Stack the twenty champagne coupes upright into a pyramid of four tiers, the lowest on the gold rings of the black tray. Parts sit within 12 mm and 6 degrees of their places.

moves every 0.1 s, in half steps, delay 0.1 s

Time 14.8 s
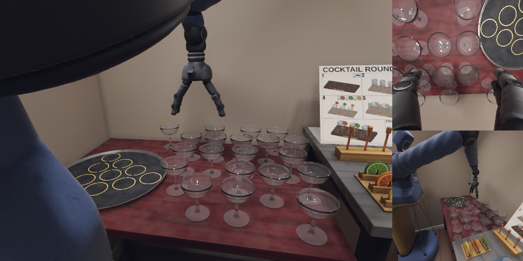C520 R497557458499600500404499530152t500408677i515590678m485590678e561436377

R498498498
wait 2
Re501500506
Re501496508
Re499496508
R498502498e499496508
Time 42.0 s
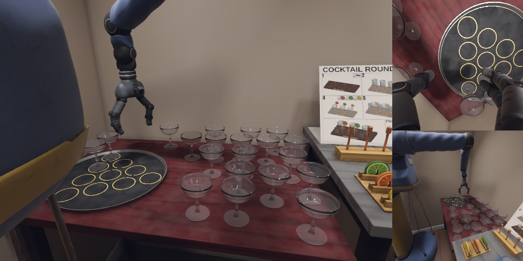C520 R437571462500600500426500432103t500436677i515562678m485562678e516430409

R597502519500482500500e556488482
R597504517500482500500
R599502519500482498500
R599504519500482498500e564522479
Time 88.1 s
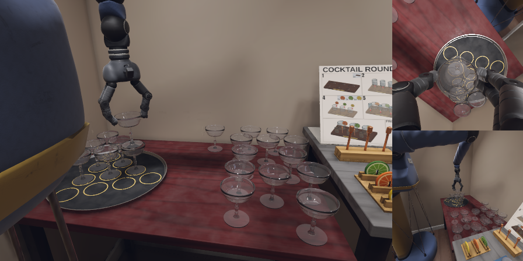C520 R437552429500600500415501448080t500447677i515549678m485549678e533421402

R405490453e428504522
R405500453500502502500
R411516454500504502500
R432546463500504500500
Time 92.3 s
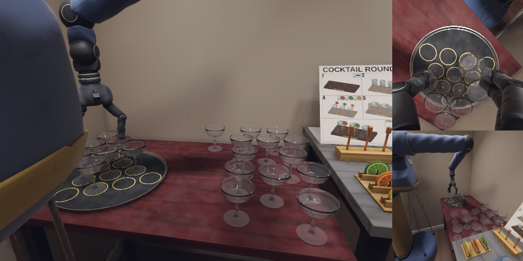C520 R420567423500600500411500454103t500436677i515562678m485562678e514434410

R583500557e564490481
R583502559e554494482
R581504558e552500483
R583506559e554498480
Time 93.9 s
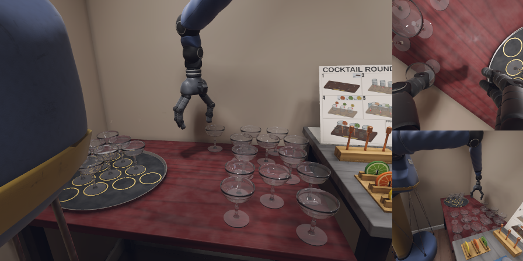C520 R496573476500600499411499454103t500436677i515562678m485562678e549432396

R576508554
R571512549
R554518539
R538520527e497548506
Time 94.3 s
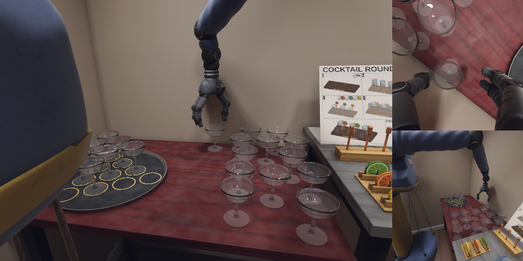C520 R513575487500600499411499454104t500436677i515562678m485562678e549435397

R518512512
hold
R496496499
hold
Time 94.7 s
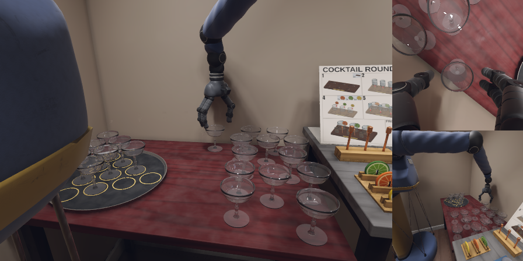C520 R517578490500600500411500454104t500436677i515562678m485562678e549441397

hold
hold
R498518500t500507500i500495500m500495500
R498538502
R498542500t500506500m500495500
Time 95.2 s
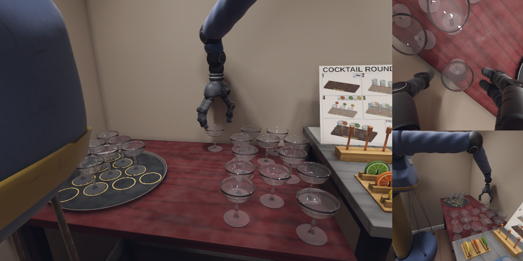C520 R517580490500600500411500454102t500437677i515562678m485562678e548442398

R498530500t500502500i500495500m500495500
R497516496i500495500m500495500
Ri500495500m500495500
Rt500502500i500495500m500495500
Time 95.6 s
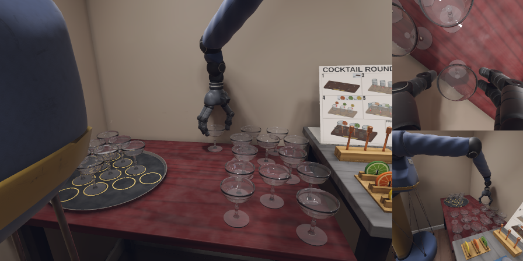C520 R517588491500600500411500454090t500442677i515555678m485555678e546447399

Rt500503500i500495500m500495500
Rt500504500i500495500m500495500
Rt500504500i500495500m500501500
Rt500505500i500495500
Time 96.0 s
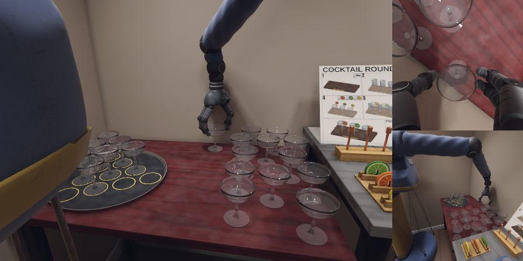C520 R517587491500600500411500454083t500445677i515550678m485551678e547447399

Rt500499500i500495500
Ri500495500
Rt500498500i500495500
Ri500495500
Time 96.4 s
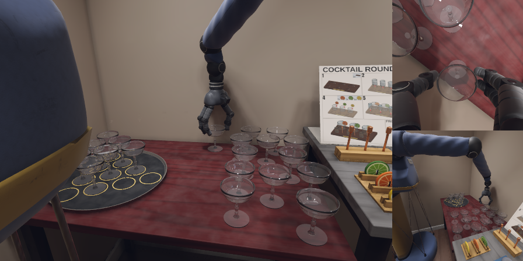C520 R517587491500600500411500454080t500446677i515545678m485553678e547447398

Rt500501500i500499500
Rt500505500i500498500m500497500
Rt500509500i500495499m500493500
Rt500511499i500493498m500492499
Rt500509499i500492498
Rt500511499i500490499m500491500
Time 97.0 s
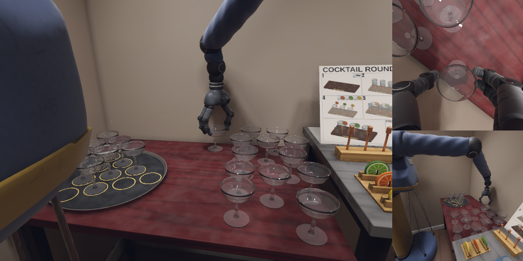C520 R517587491500600500411500454076t500448677i515542678m485551678e547447398

Rm500491500
hold
hold
hold
R498494498
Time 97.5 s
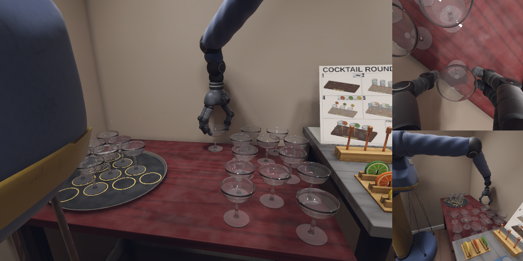C520 R517587491500600500411500454075t500448677i515541678m485550678e547447398

R498476498
R497452496500498500500
R491430491500496500500
R479420481500492500500
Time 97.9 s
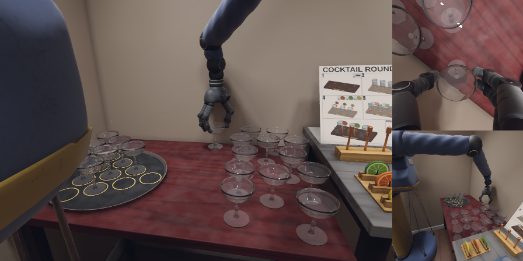C520 R517583491500600500412500453075t500448677i515541678m485550678e548444398

R457424464500490500500e513450490
R440436448498490500500e509452491
R429452439498490500500
R423464436498490500500
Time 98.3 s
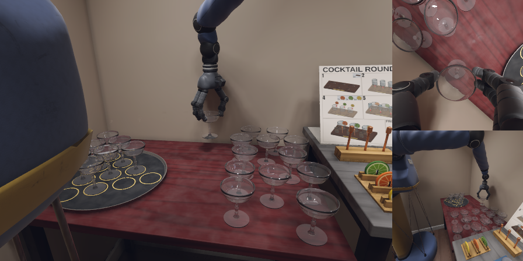C520 R508567483500600501415501447075t500448677i515541678m485550678e552432395

R418476433498490500500
R418480431498490500500
R420482430498490500500e492488503
R418482431498490502500e487488506
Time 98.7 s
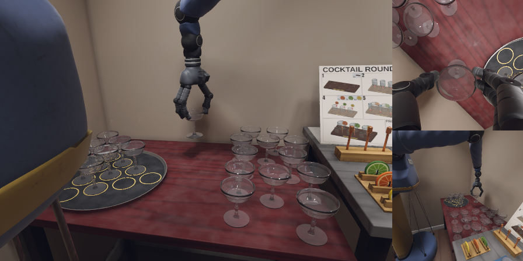C520 R492562469501600501419501441075t500448677i515541678m485550678e554427393

R418482431498490502500e487490506
R418482431498488500500
R420480432498488500500
R418482433498490500500
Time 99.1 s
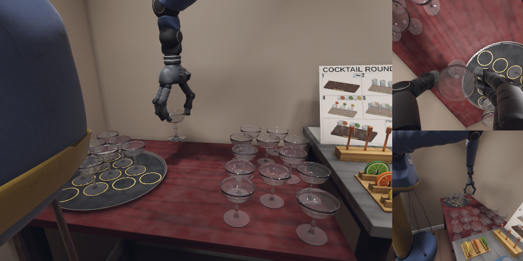C520 R474558454500600501424501435075t500448677i515541678m485550678e551423394

R420482432500490500500e470494514
R420482430500490500500e468492515
R420480430498490502500e466494515
R418482433498490500500e462494517
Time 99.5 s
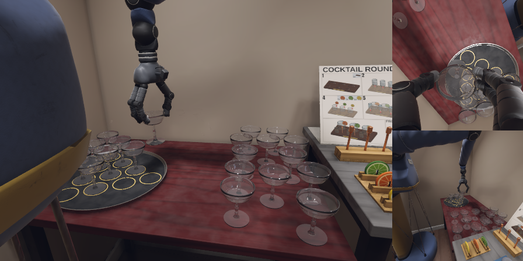C520 R457555440501600501430501429075t500448677i515541678m485550678e544421397

R418488433498490500500e454498520
R422500434498490500500e454506520
R440532448498490500500e459532522
R459568465500490500500e467552521
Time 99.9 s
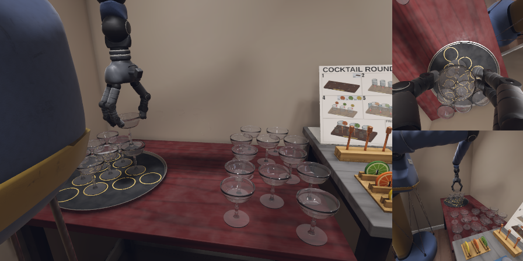C520 R439553425500600500435500424075t500448677i515541678m485550678e533420402

R479588483500488502500e478564517
R493588495500490502500e489566512
R500572500500492502500e495554507
R499556496500494500500
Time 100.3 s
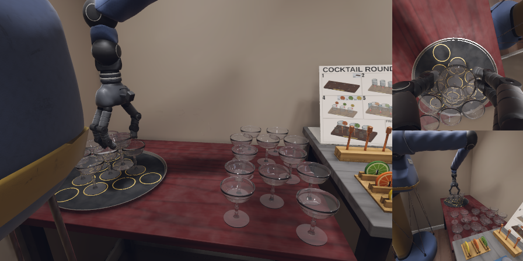C520 R434570421500600500442500419075t500448677i515541678m485550678e527432406

R498526498
hold
hold
hold
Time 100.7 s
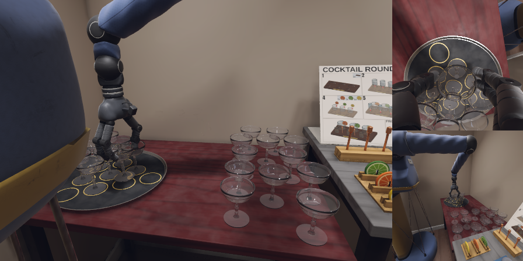C520 R434578421500600500444500417074t500448677i515541678m485550678e526438407

R500512498503500504500
R501526494505500505500
R501528494503500506500
R497524496503500504500
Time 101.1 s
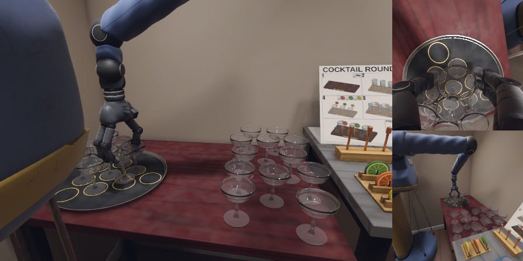C520 R434581420498600501444500417074t500448677i515540678m485550678e528440406

R498516498502500502500
R498508498
hold
hold
